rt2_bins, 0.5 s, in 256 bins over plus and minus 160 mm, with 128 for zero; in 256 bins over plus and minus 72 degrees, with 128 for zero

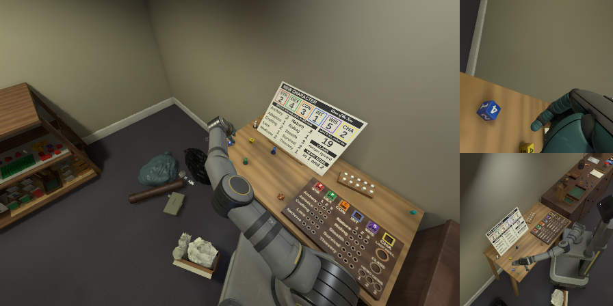R 570 341 842, 9 -37 -92, 97 24 0, 20, tips 12 17 104, 13 62 105, 5 36 63. Base. Camera 10 183 1483, 58 19 -80, 31 -95 0

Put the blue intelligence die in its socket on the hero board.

0 136 151 92 123 126 146 194 128 128 128 128 128 128 128 128 128 128 128 128
